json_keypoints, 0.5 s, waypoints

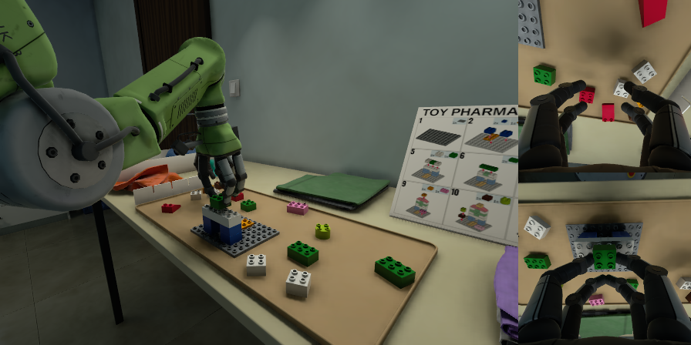R 398 -23 860, 14 0 -99, -6 100 -1, 24, tips 18 -20 146, 18 21 146, -18 6 145, -18 -3 146. L 500 181 836, 11 3 -99, -24 97 0, 54, tips 18 35 146, 18 -35 147, -18 -35 147, -18 35 147. Base. Camera 118 -455 1031, 63 74 -24, 75 -66 -3
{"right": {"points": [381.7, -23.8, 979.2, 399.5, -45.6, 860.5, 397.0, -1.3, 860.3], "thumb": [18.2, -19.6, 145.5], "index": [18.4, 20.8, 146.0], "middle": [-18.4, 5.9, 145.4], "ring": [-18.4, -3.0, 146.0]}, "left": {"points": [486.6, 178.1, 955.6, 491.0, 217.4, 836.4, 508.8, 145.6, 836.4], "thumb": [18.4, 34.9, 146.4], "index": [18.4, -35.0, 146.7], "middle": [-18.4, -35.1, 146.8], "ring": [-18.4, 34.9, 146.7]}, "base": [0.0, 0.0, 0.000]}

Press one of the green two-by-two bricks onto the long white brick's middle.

{"right": {"points": [381.8, -24.8, 978.1, 399.4, -38.3, 859.2, 397.2, -8.2, 859.3], "thumb": [18.2, 12.4, 128.5], "index": [18.4, -26.2, 116.0], "middle": [-18.4, -36.1, 110.4], "ring": [-18.4, 40.2, 108.6]}, "left": {"points": [506.5, 221.4, 941.7, 523.6, 257.9, 822.8, 521.9, 184.5, 822.7], "thumb": [18.4, 34.5, 146.1], "index": [18.4, -35.6, 146.3], "middle": [-18.4, -35.3, 146.9], "ring": [-18.4, 35.3, 146.3]}, "base": [-0.3, -0.3, 0.000]}
